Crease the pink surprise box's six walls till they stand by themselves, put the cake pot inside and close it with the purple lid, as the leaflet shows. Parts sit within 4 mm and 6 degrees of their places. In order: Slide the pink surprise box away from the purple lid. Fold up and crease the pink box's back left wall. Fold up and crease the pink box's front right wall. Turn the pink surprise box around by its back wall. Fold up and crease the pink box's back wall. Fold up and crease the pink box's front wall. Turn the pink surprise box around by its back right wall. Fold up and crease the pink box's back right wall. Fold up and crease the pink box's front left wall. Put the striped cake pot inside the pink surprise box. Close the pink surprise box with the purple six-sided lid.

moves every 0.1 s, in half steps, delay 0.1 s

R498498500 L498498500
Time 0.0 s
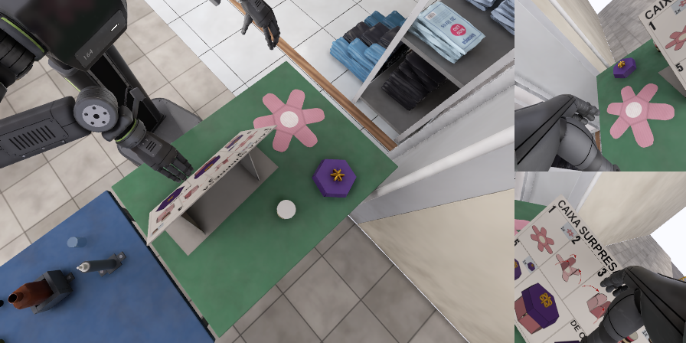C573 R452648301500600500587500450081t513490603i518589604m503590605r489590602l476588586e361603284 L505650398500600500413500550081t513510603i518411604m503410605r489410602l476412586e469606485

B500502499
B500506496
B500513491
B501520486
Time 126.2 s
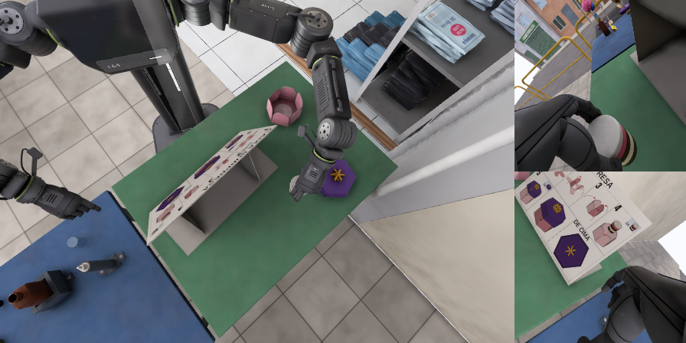C573 R389672277500600500591500459045t513500601i513579602m505537562r492534556l482533550e305635326 L536675292500600499547501588051t513492604i520428606m505429605r491465547l482465543e540632388

L565498628502512501500
L553498630502512501500
L536498634500512500500
L506500636500512500500
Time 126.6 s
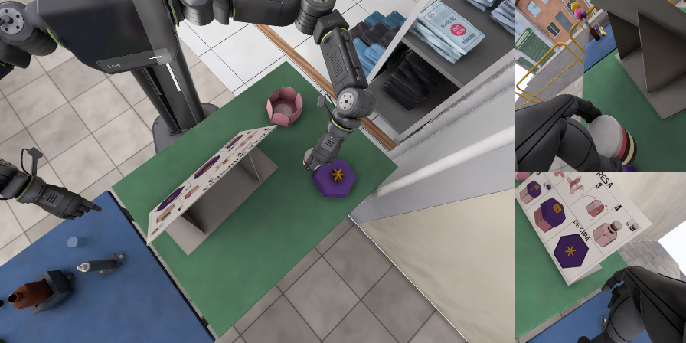C573 R389672277500600500591500459045t513500601i513579602m505537562r492534556l482533550e306635326 L549675316500600499554501584051t513492604i520428606m505429605r492465547l482465543e542629406

L480500637500512500500
L455500635502512501500
L442498632502512501500e463458610
L435498628502512501500e453460609
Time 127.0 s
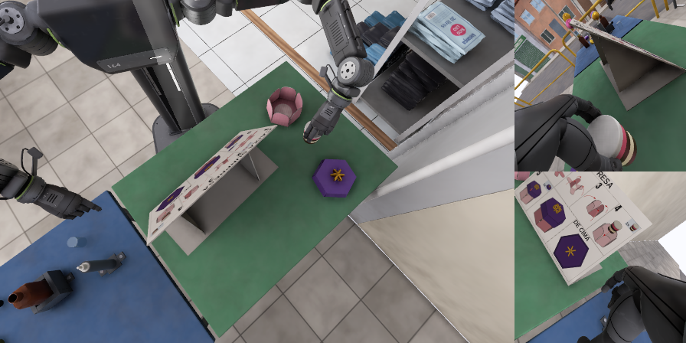C573 R389671278500600500591500459045t513500601i513579602m505537562r492534556l482533550e306635326 L548675339500600499559501581051t513492604i520428606m505429605r492465547l482465543e538621426

L435498625502512501500
L439500616502512501500
L445500603502512501500
L455500585502514501500
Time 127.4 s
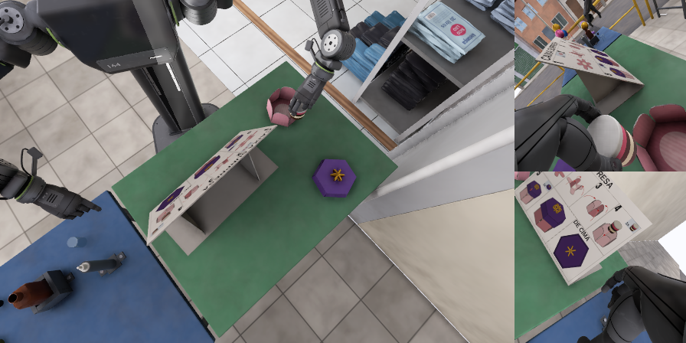C573 R389671278500600500591500459045t513500601i513579602m505537562r492534556l482533550e306635326 L539675358501600499564500577051t513492604i520428606m505429605r492465547l482465543e529614444

L465498567500512503500
L477500543
L489498522502504501500
hold
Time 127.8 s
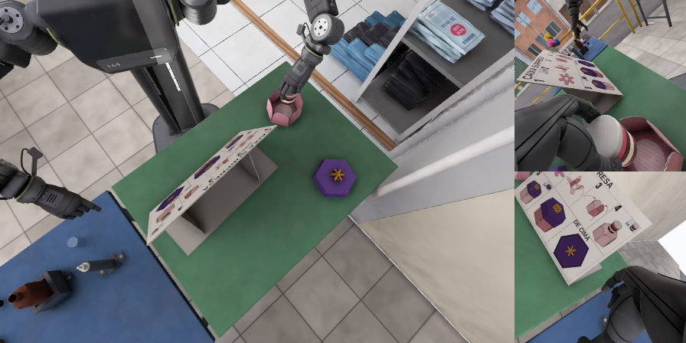C573 R389672278500600500591500459045t513500601i513579602m505537562r492534556l482533550e306635326 L531675373500600499570501572051t513492604i520428606m505429605r492465547l482465543e522611454

L499498502
hold
L499500502
L499506502
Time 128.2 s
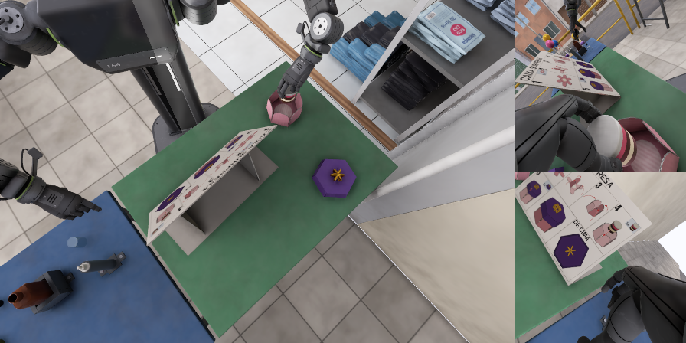C573 R389672277500600500591500459045t513500601i513579602m505537562r492534556l482533550e306635326 L531675374500600500570500571051t513492604i520428606m505429605r492465547l482465543e522611454

L500516500
L500536500
L500556500
L499570502
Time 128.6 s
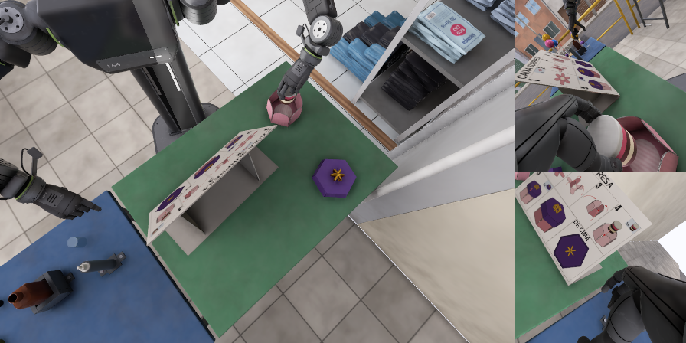C573 R389672278500600500591500459045t513500601i513579602m505537562r492534556l482533550e306635326 L531677374499600500570500571051t513492604i520428606m505429605r492465547l482465543e523611453

L499574502
L497574503
L499570502
L497556500
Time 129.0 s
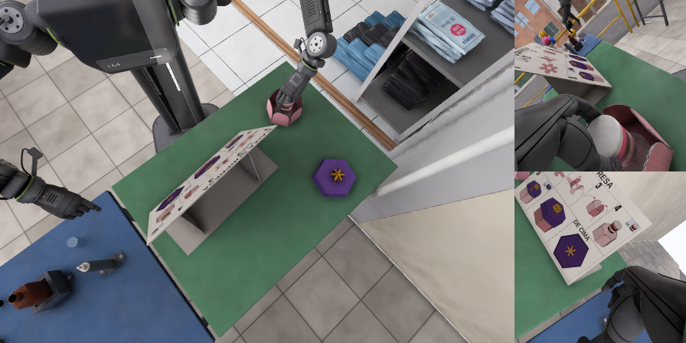C573 R389672277500600500591500459045t513500601i513579602m505537562r492534556l482533550e306635326 L531691373499600500570501571051t513492604i520428606m505429605r492465547l482465543e526614449

L497538500
L497518503
L497506503
hold
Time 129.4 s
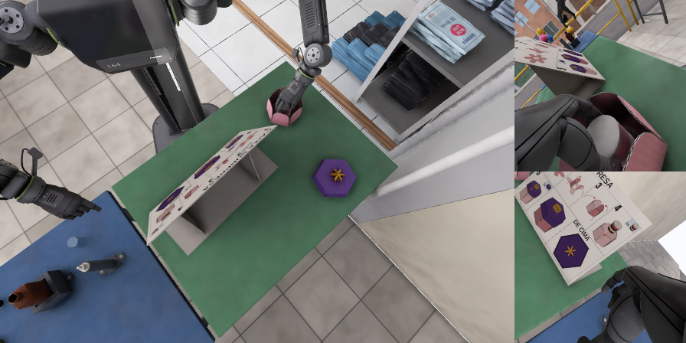C573 R389672277500600500591500459045t513500601i513579602m505537562r492534556l482533550e306635326 L531699373499600500570501571051t513492604i520428606m505429605r492465547l482465543e528616447

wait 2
Lt500494500i500503500m500503500
L499500502t500499500i500500501m500501500
Lt500501500i500499500m500499500
Lt500501500i500498500m500498500
Lt500502500i500498500m500498500
Lt500503500i500497500m500497500
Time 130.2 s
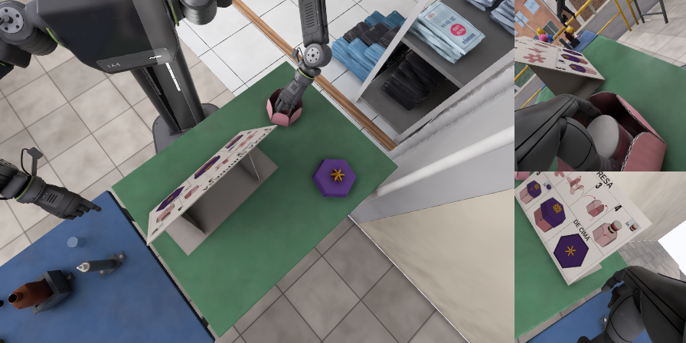C573 R389672278500600500591500459045t513500601i513579602m505537562r492534556l482533550e306635326 L531699373500600500570500571054t513494604i520427606m505427605r492465547l482465543e528616447

Lt500506500i500495500m500495500r500501503l500501503
Li500497499
Lr500502504l500501505
Lr500500505
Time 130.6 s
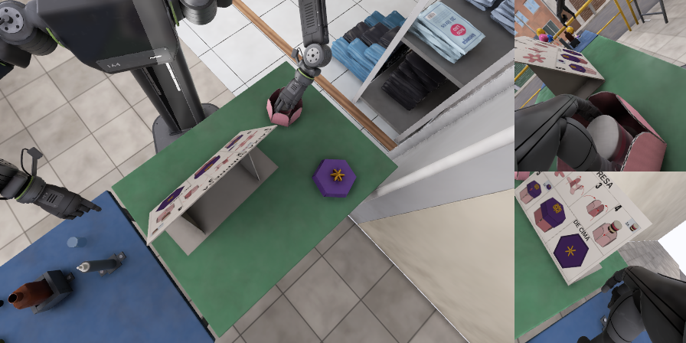C573 R389672278500600500591500459045t513500601i513579602m505537562r492534556l482533550e306635326 L531699373500600500570500571064t513499604i520422606m505422605r492466550l482466545e528616447

L499492502t500503500i500497500m500497500r500500504
L499482502l500500501
L497468503r500500502l500500501
L497452503
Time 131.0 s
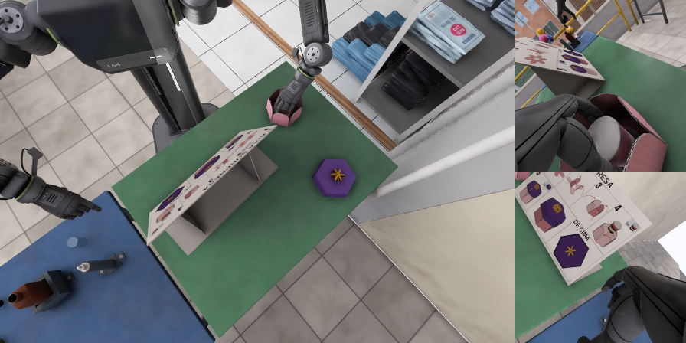C573 R389672277500600500591500459045t513500601i513579602m505537562r492534556l482533550e306635326 L531697373500600500570500571070t513503604i520419605m505419605r492466554l482466548e528616447

L499438502
L499426502l501500501
L513436482500494500500t500497500i499502500l501501501
L535458449500484500500t500494501i499503501m500503500r500500499
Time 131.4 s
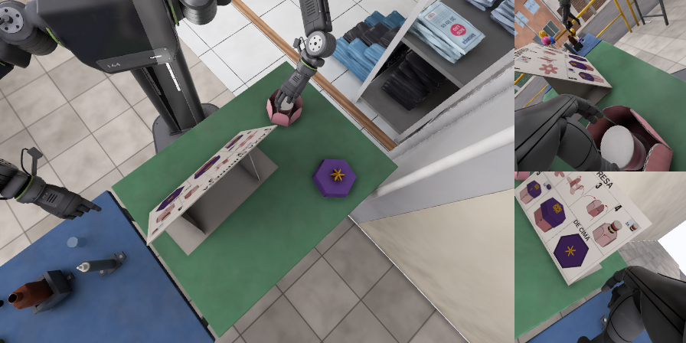C573 R389672278500600500591500459045t513500601i513579602m505537562r492534556l482533550e306635326 L531687374500600500570500571071t513503604i520419605m505419605r492466556l482466549e525613450

L555482416500476500500t500498500i500502500m500502500r500499500
L566494399500472500500t500498500i500501500m500501500r500499500
L569498396500470500500t500495500i500503500m500502500r500500499l500500499
L569496396500468500500t499500500i500499500m500501500r500501500l500500501
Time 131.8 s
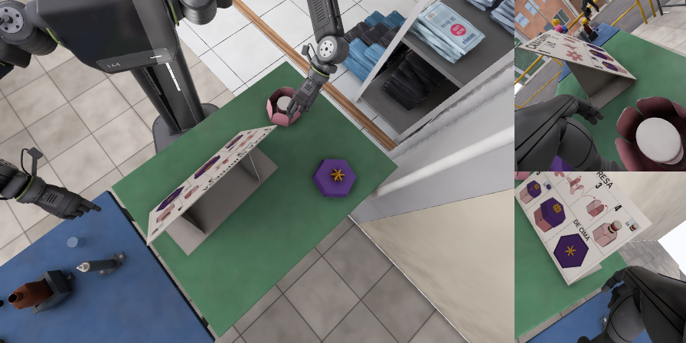C573 R389672277500600500591500459045t513500601i513579602m505537562r492534556l482533550e306635326 L540683360499600500560500580065t513499605i520422605m505421605r492466555l482467550e530615443

L567496397498468499500t500496500i500502500m500503500l500500499
L567496395498468499500t500501500i500501500m500501500r500500501l500500501
L567496395498468499500t500497500m500502500r500499500l500500499
L567496395498468499500t500502500m501500500l500500501
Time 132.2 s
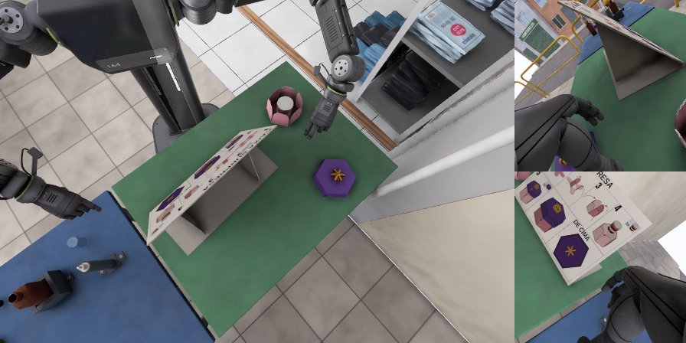C573 R389671278500600500591500459045t513500601i513579602m505537562r492534556l482533550e306635326 L552683342499600500544500590060t513496605i520424606m505423605r492466556l482467550e537620430

L569498396500468497500m501500500
L569500396500468497500m500499500
L565504400500468497500m499500500r500501500
L557508410498468496500
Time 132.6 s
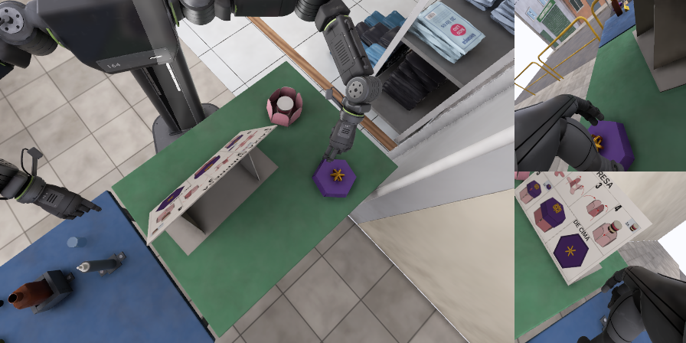C573 R389672277500600500591500459045t513500601i513579602m505537562r492534556l482533550e306635326 L562682326498600501529500596061t513498605i520424606m506423605r492466555l482467550e541627413

L547512425500468497500
L540514440500468497500
L527512458500474497500
L515508479
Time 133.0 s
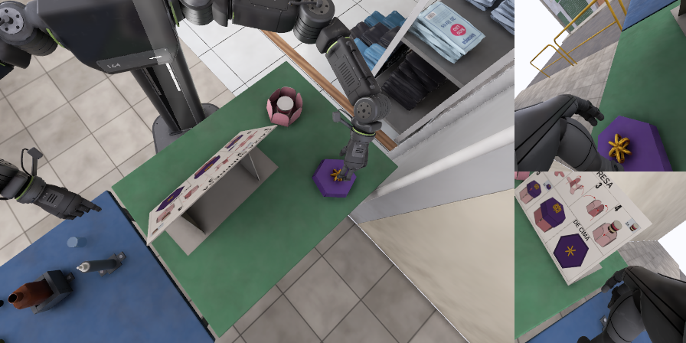C573 R389672277500600500591500459045t513500601i513579602m505537562r492534556l482533550e306635326 L571684311498600501511500599062t513498605i520424606m505423605r492467555l482467550e541632399

hold
L500500500
L499500502498498499500
hold
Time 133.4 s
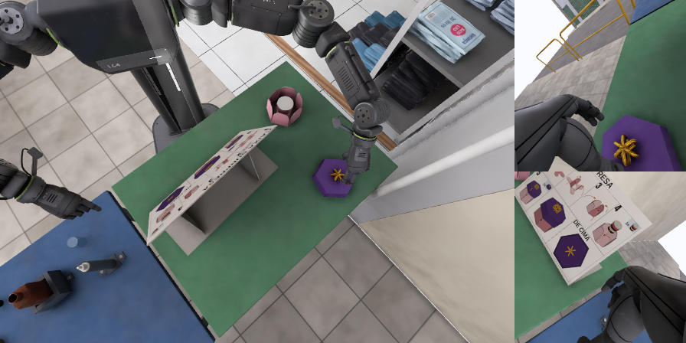C573 R389672278500600500591500459045t513500601i513579602m505537562r492534556l482533550e306635326 L573685309499600500504500600062t513498605i520424606m505423605r492467555l482467550e541633396

hold
hold
L497522503e499500494
L497544503
L499562504
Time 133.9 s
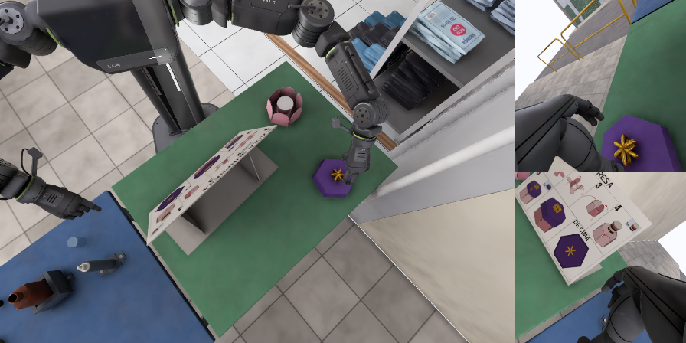C573 R389672278500600500591500459045t513500601i513579602m505537562r492534556l482533550e306635326 L573686309500600500503500600062t513498605i520424606m505423605r492467555l482467550e541633396

L500564503t500499500i500502500m500503500
L499556504t500497500i500504500m500505500
L497542503
L497524503t500497500i500504500m500504500
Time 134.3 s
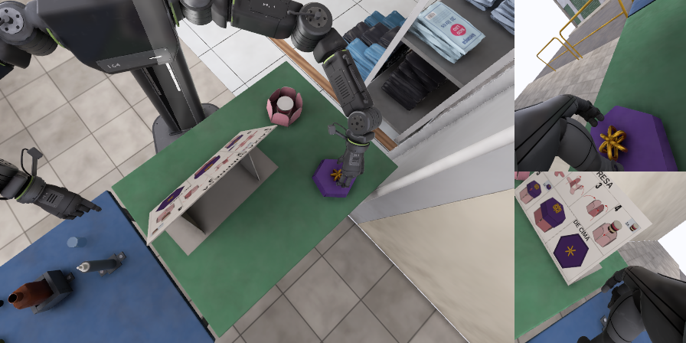C573 R389672277500600500591500459045t513500601i513579602m505537562r492534556l482533550e306635326 L574697309499600500503500600059t513497605i520426606m505426605r492467555l482467550e540636394

Lt500497500
Lt500497500
Lm500502500l500500499
Lt500493500i500503500m500504500r500499498l500500498
Lt500497500i500504500m501505500r500499500l501500500
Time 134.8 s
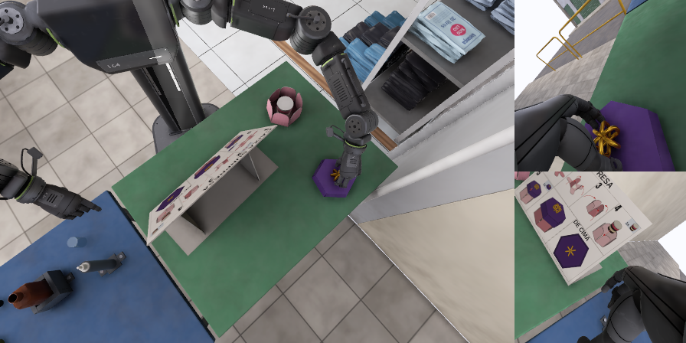C573 R389672278500600500591500459045t513500601i513579602m505537562r492534556l482533550e306635326 L574701309500600500503500600051t513493605i520429606m505430605r492467555l482467550e540637394

Lt500497500i500504500m501505500r500500501
Lt500496500i500505500m500505500r500500501l500500501
Li500505500m500505500
Lt500500499i500506500m500503500
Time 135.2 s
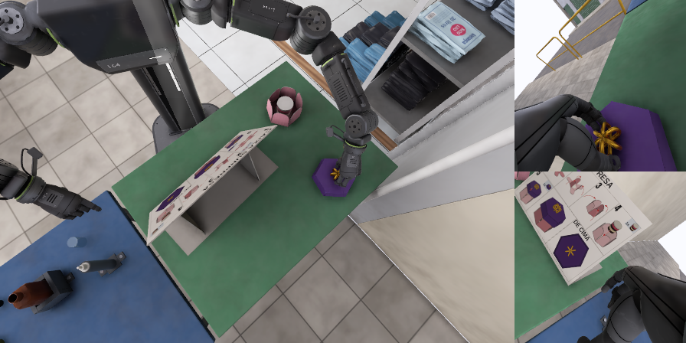C573 R389672277500600500591500459045t513500601i513579602m505537562r492534556l482533550e306635326 L574701309500600500503500600041t513489605i520434606m506435605r492466556l482467550e540637394

Lt500498499i500501499m500501499
Lt500492499i500502499m500502499r500500499l500500499
Lt501486498i500503499m500504498r500500497l501500498
Lt501486499i499505500m500505499
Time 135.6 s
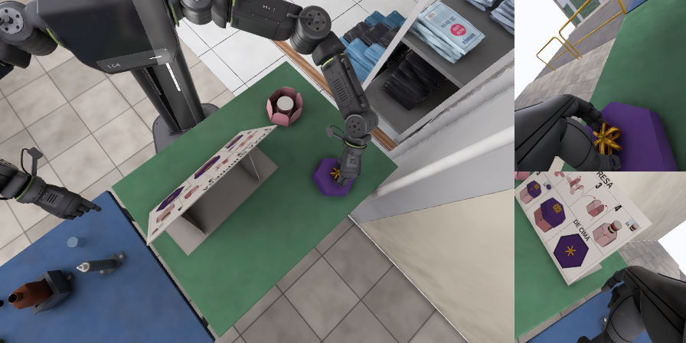C573 R389672277500600500591500459045t513500601i513579602m505537562r492534556l482533550e306635326 L574701309500600500503500600039t513488604i520436605m505437605r492466555l482467550e540637394

L497498500t501487498i499507499m500506498l501500498
Lm500507499r500500498l501500498
Lr500500498
L499498502r500500498l500500498
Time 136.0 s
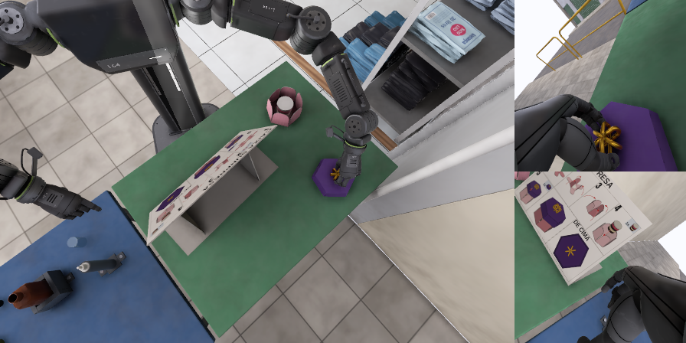C573 R389672277500600500591500459045t513500601i513579602m505537562r492534556l482533550e306635326 L573701309500600500503500600037t513487604i520436605m505437605r492466552l483467547e540637393

hold
L499496502r500500498l500500498
L499482502
L499464502
L499440502500502500500r500499498l500499499
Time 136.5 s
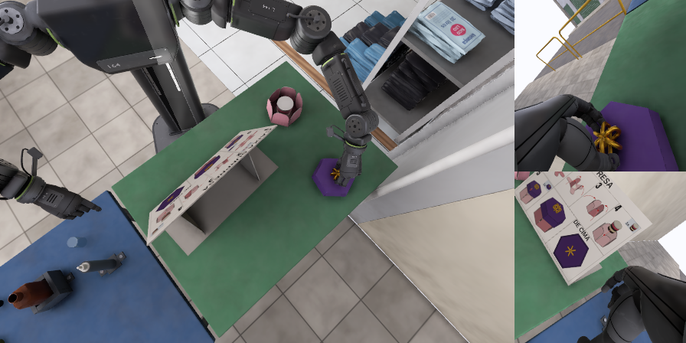C573 R389672277500600500591500459045t513500601i513579602m505537562r492534556l482533550e306635326 L574699309500600500503500600037t513487604i520436605m506437605r492466549l482467545e540637394

L496422502500506500500
L491406511500510500500
L484398523500510500500
L467412546500512500500r499499499l500499499
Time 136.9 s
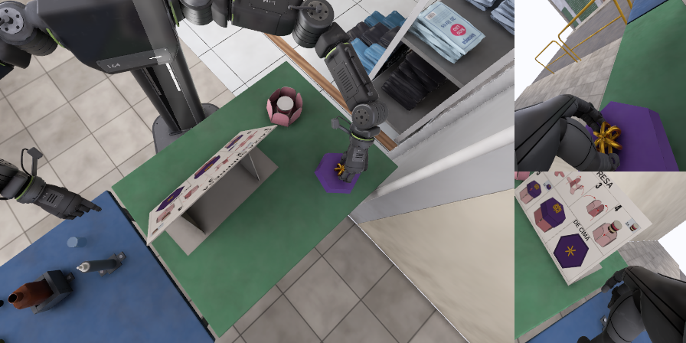C573 R389672277500600500591500459045t513500601i513579602m505537562r492534556l482533550e306635326 L573686309500600500507500600037t513487604i520437605m506437605r492465548l482466544e541633396

L448434569500512500500
L435464587500512500500
L429484597502512501500
L427496600500512503500
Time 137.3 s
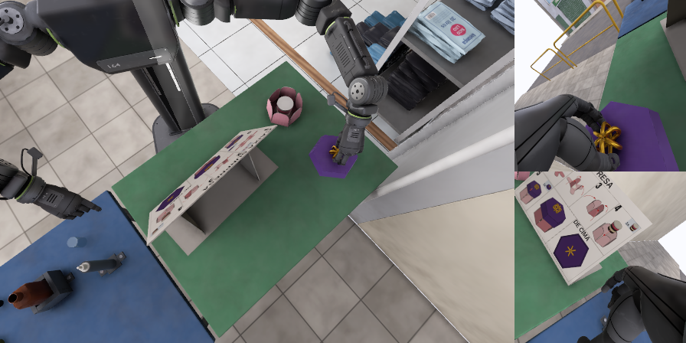C573 R389672278500600500591500459045t513500601i513579602m505537562r492534556l482533550e306635326 L565676321501600500513500599037t513487604i520436605m506437605r491465547l482465543e541627410

L425498599500512503500
L432500591500512503500e476472592
L439500582502512501500
L450500565500512503500
